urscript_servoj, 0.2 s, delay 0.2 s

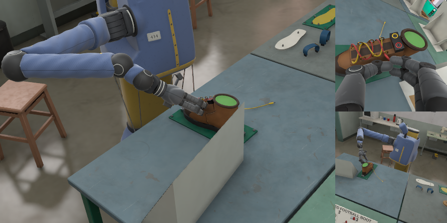R joints 110 64 -101 117 -39 17 149, 772 -174 905, 34 72 -61, 91 -8 41, 0, tips 0 -7 159, 15 6 160, -15 6 160. Torso joints 406. Base. Camera 1942 -880 1911, -73 35 -59, 49 87 -9
servoj([1.9273, 1.1176, -1.7701, 2.0394, -0.6765, 0.2924, 2.6056])
rq_move(255)
set_thumb([0.000, -0.007, 0.159])
set_index([0.015, 0.006, 0.160])
set_middle([-0.015, 0.006, 0.160])
set_torso([0.406])
set_base([0.000, 0.000, 0.0000])

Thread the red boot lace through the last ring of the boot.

servoj([1.9634, 1.0676, -1.7818, 1.9407, -0.8323, 0.3942, 2.6571])
set_thumb([0.000, -0.006, 0.158])
set_index([0.015, 0.004, 0.159])
set_middle([-0.015, 0.004, 0.159])
set_base([0.000, 0.000, -0.0003])
